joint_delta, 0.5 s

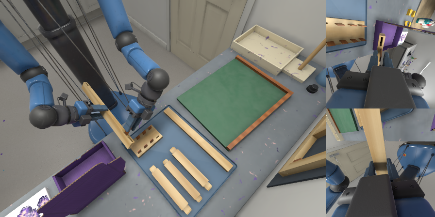R joints 4 -4 114 48 -107 11, 401 -81 148, -1 71 -71, 1 -71 -71, 36. L joints -11 22 86 44 -95 20, 557 -33 182, 0 -71 -71, 0 -71 71, 19. Torso joints 734. Base. Camera 859 -86 776, -41 30 -86, 64 76 -4

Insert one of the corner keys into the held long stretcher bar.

R500500500500500500464 L518502526504465501503 B500500500
